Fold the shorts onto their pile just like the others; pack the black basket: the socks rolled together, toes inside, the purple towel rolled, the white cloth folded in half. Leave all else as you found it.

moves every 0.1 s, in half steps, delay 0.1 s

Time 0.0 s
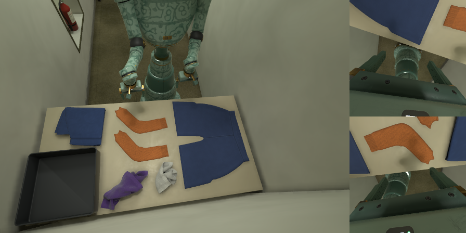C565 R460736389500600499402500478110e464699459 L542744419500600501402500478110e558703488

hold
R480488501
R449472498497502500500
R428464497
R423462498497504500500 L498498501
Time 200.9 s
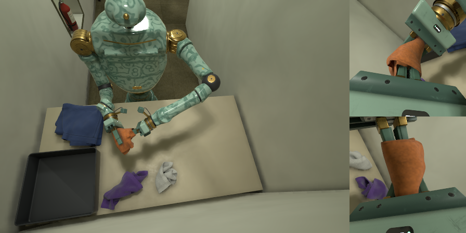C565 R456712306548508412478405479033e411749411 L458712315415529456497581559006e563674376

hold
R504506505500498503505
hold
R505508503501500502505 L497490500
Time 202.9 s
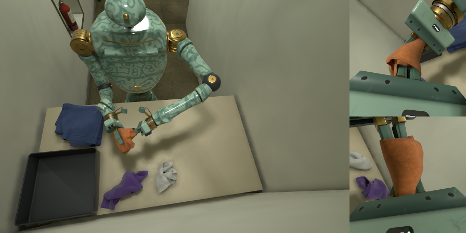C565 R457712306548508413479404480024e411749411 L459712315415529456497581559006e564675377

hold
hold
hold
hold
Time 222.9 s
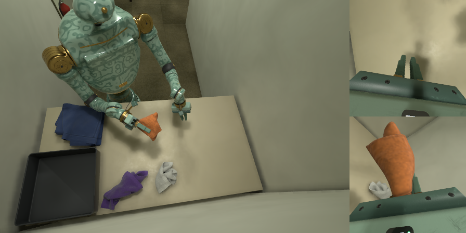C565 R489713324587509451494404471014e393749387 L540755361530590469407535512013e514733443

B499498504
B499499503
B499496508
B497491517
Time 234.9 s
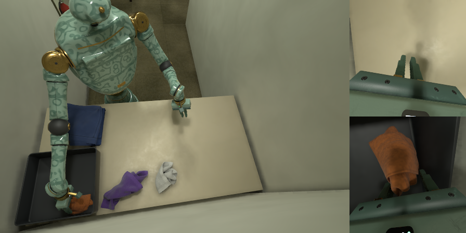C565 R382789237505590457510456411062e373720331 L541755367531590471407535507013e509733447

R499480508
R497460518500500500503
R496452524
R496452524
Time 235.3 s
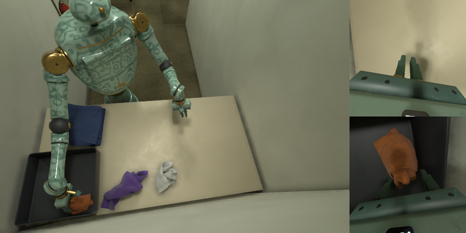C565 R381782240505590456510456411065e370726336 L541755367531590471407535507013e509733447

R495454522
R497454521502500499500
R498454523504500499500e505514512
R501454523506500501500e512508505
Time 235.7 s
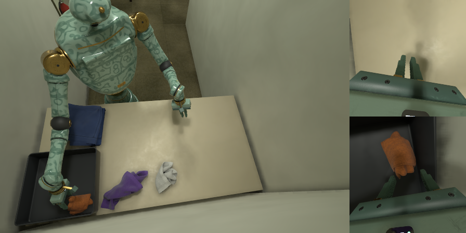C565 R380772245505590457510457410065e369730340 L541755367531590471407535507013e509733447

R505454522506500501500e514504504
R508454522506500501500
R509456524506500501500
R511458520506500501500
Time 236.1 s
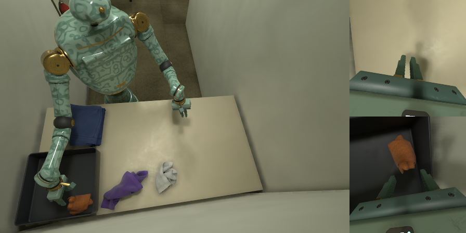C565 R382764249505592461510460409065e372731341 L541755367531590471407535507013e509733447

R506472511
hold
hold
hold
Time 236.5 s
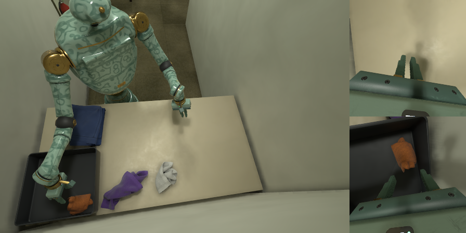C565 R383759251504593462510462408065e374731341 L541755367531590471407535507013e509733447

hold
R501498502
R503498503
R521490516503504495500
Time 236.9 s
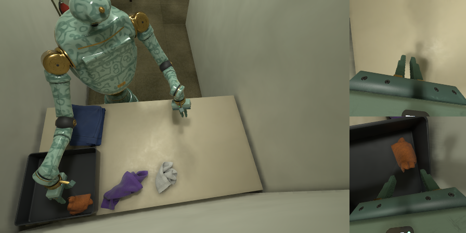C565 R383759251504593462510462408065e374731341 L541755367531590471407535507013e509733447

R545482533505510491497
R560474541505514488500
R564474543506516485500
R563474542506516485500
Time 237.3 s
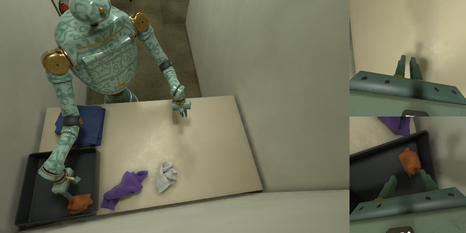C565 R394754259510593465498465406062e385733345 L541755367531590471407535507013e509733447

R561474543507516486500
R564474543507516486500
R564474543504516486497
R564474543504516486500
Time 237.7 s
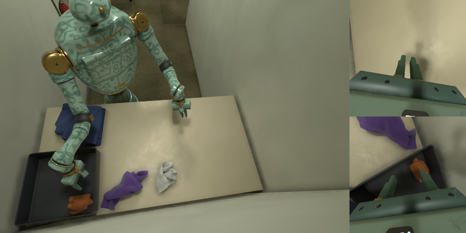C565 R408749269516593467483470406061e399734350 L541755367531590471407535507013e509733447

R560476541507516486500
R540482527505510491500
R515492511
hold
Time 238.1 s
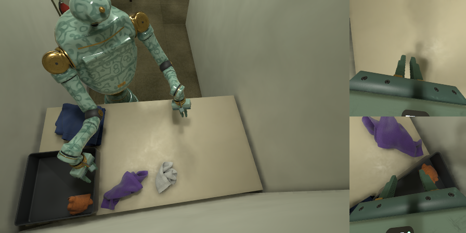C565 R417745275519593468474474407059e408732354 L541755367531590471407535507013e509733447

hold
hold
hold
R530504509500512497500
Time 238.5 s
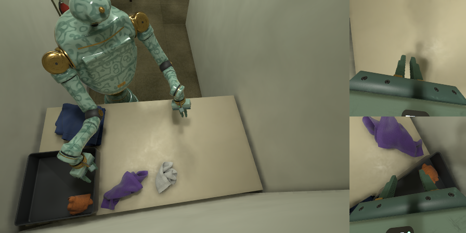C565 R417745275519593469474474407059e408732354 L541755367531590471407535507013e509733447

R559508518502526493500
R573508523502532493500
R572508521503532495500
R569510521503530495500
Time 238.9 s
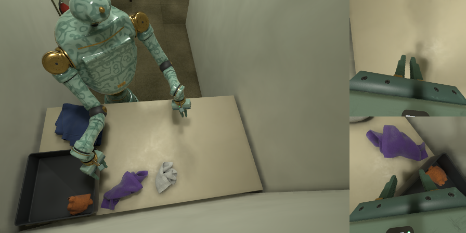C565 R429747278517593467456477413059e413732359 L541755367531590471407535507013e509733447

R569508521502530493500
R570508522502530493500
R570508522502530493500e522496521
R570508522501532494500e510500512
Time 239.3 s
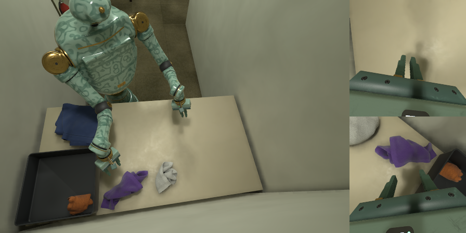C565 R444749283514593465437481425059e420731364 L541755367531590471407535507013e509733447

R565508522501530494500e503500503
R540504514502518496500e500498500
hold
hold
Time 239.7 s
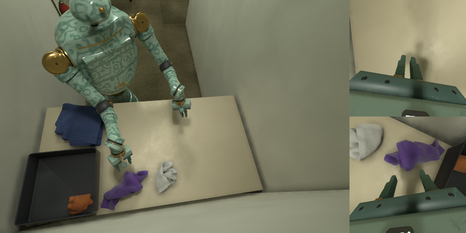C565 R455750286510593464424484437059e421730366 L541755367531590471407535507013e509733447

R497500500
hold
hold
R489500499494486502500
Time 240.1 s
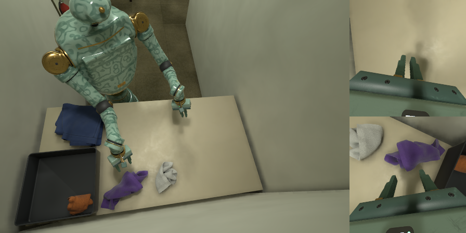C565 R455750286510593464424484437059e421730366 L541755367531590471407535507013e509733447

R477502498489474506497
R475504498488470507500
R477506498486470509500
R482510497485468507500
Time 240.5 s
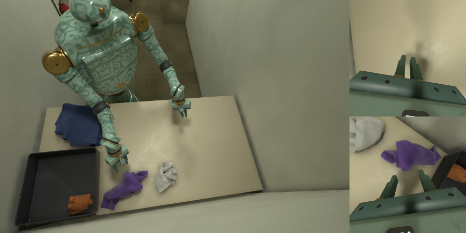C565 R450751285514590458440474424056e414736366 L541755367531590471407535507013e509733447

R482514497487468506500
R483518498488470507500
R486520499486470509500
R487520497486468509500
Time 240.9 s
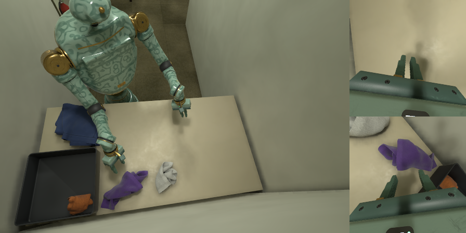C565 R447755285518587454458464417056e406740366 L541755367531590471407535507013e509733447

R490522498488468507497
R492524499487470506500
R493526498487470506500
R494528499488470507500
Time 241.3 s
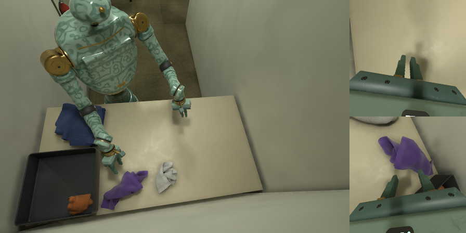C565 R445760284525583450483452414053e391745365 L541755367531590471407535507013e509733447

R494530499486468509500
R497530500487468506500
R497530500487470506500
R500532500486470509497
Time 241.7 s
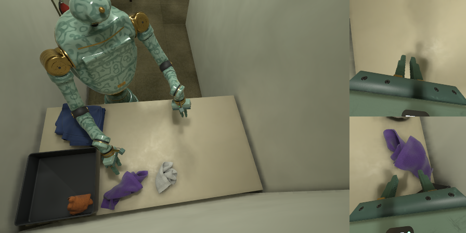C565 R445767284533579448506443418053e380746364 L541755367531590471407535507013e509733447

R500532500486470509500
R502534499485470507500
R503538497485470507500
R508544491484470508500
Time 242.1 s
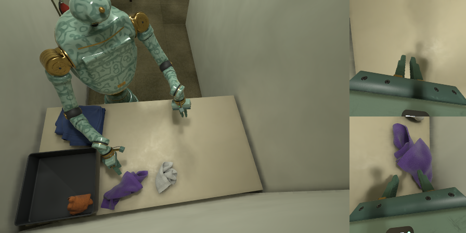C565 R445775284539576448528436428050e371745362 L541755367531590471407535507013e509733447

R513548487482472507500
R516554484482472507500
R517552483485474507500
R511532488490484503500
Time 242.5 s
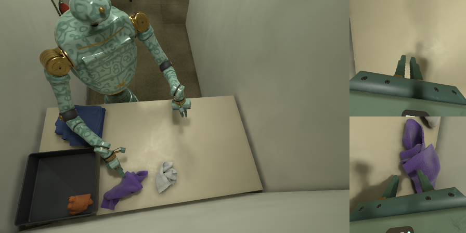C565 R448785281545572447543430443050e368743358 L541755367531590471407535507013e509733447

R503510497496494501500
hold
hold
hold
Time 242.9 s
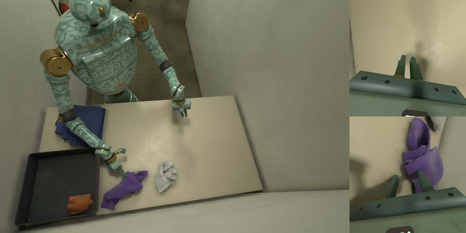C565 R449788280547571447547429447050e368742356 L541755367531590471407535507013e509733447

R504496492500500500506
R506492485500500500512
R506492482
R507496484
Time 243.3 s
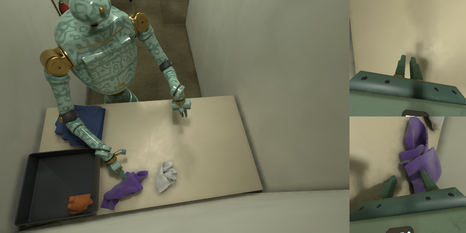C565 R450787278547571447547429447062e369741355 L541755367531590471407535507013e509733447

R509496485
R510498487
R510498487
R511500485
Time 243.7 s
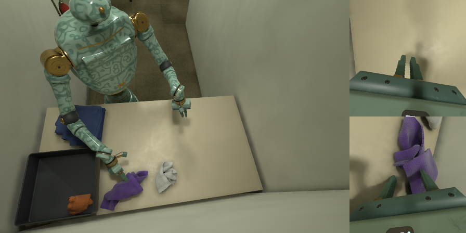C565 R452787274547571447547429447062e372740352 L541755367531590471407535507013e509733447

R514500486
R514500489
hold
R502498499
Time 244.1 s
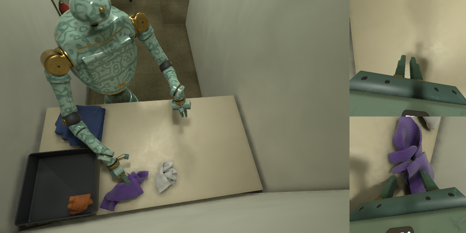C565 R455787271547571447547429447062e376738350 L541755367531590471407535507013e509733447

hold
hold
hold
hold
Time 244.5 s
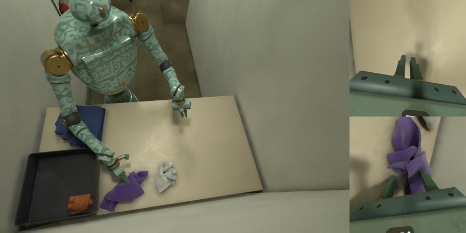C565 R455787271547571447547429447062e376738350 L541755367531590471407535507013e509733447

R498500501500500500488
hold
hold
R500498500
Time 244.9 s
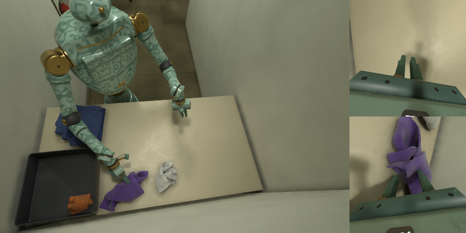C565 R455787271547571447547429447050e376738350 L541755367531590471407535507013e509733447

R500498500500500500488
hold
R501500502500500500488
hold
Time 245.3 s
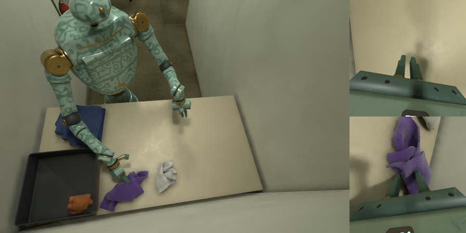C565 R455787271547571447547429447026e376738350 L541755367531590471407535507013e509733447

R498498501
R498498501500500500490
R498498501500500500490
R500500500500500500497
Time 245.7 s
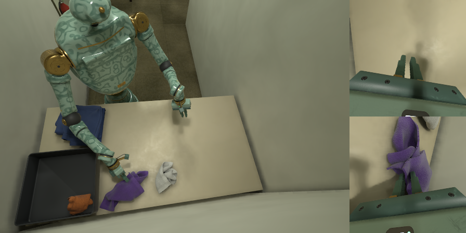C565 R455787271547571447547429447016e376738350 L541755367531590471407535507013e509733447

hold
hold
R500498500500500500487
hold
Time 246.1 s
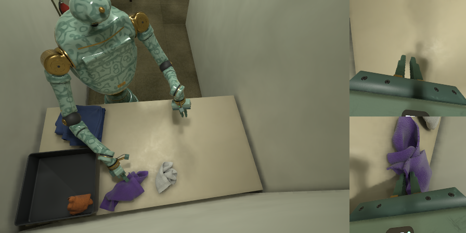C565 R455787271547571447547429447004e376738350 L541755367531590471407535507013e509733447

hold
hold
hold
hold
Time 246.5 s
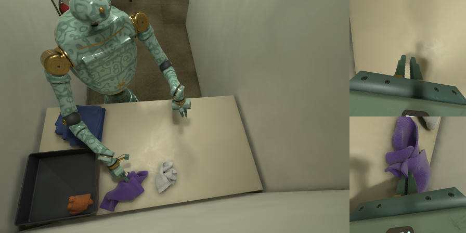C565 R455787271547571447547429447004e377738350 L541755367531590471407535507013e509733447

hold
hold
hold
hold
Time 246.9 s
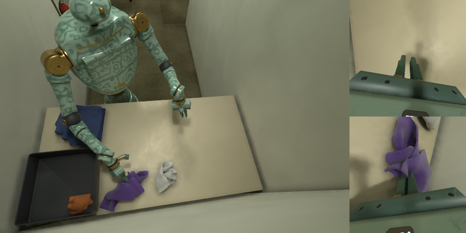C565 R455787271547571447547429447004e377738350 L541755367531590471407535507013e509733447

R500482503
R501462504
R501454504
R501456504
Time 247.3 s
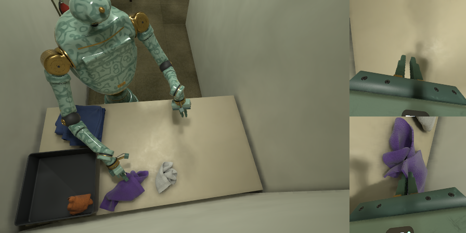C565 R455782272547571447547429447004e376738350 L541755367531590471407535507013e509733447

R503456503500502497500
R503456503497502497500e497504505
R502456506495500497500e495504507
R502456506496500495500e493502504
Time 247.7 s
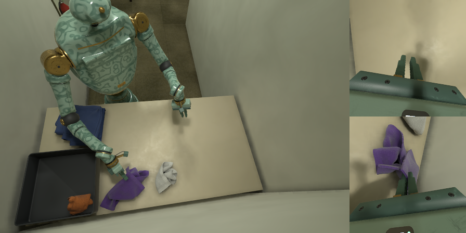C565 R455771273548569446546428448004e374738350 L541755367531590471407535507013e509733447

R502454506496500495500e496500501
R504456507495500497500
R505456509496500495500
R505456509496500495500
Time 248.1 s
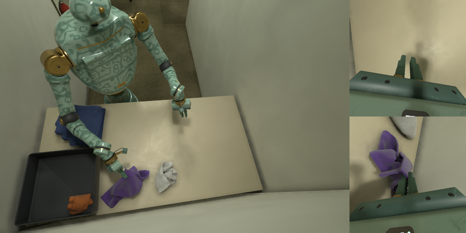C565 R456763274549567444544425450004e373738350 L541755367531590471407535507013e509733447

R505456509495500497500
R505456509495500497500
R505456512496500495500
R505454512496500495500
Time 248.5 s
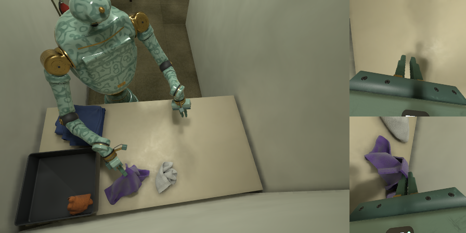C565 R457752276551563442541422452004e373738350 L541755367531590471407535507013e509733447

R505456512
R506456513496500495500
R507456515495500497500
R507456515495500497500
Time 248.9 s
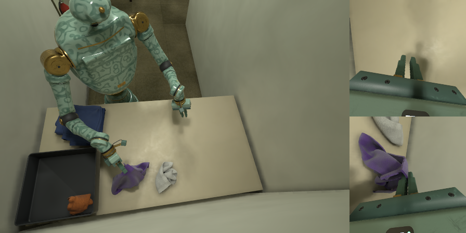C565 R458743279553560440539420454004e373738350 L541755367531590471407535507013e509733447

R507456515496500495500
R506460513496500495500e510502502
R503474510e508502504
R501490504e504502502
